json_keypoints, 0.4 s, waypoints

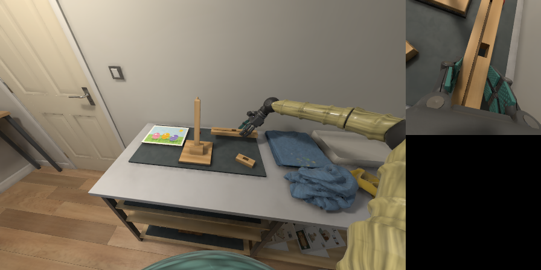R 812 -407 890, 16 52 -84, 96 -29 0, 55. Base. Camera 136 -16 1409, 79 -14 -60, -17 -98 0
{"arm": {"points": [793.3, -469.5, 990.6, 776.4, -396.5, 889.7, 847.7, -418.5, 889.4]}, "base": [0.0, 0.0, 0.000]}

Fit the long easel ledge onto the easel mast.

{"arm": {"points": [791.3, -430.5, 1140.7, 775.7, -356.5, 1042.0, 837.5, -375.7, 1039.1]}, "base": [0.1, 0.0, 0.000]}
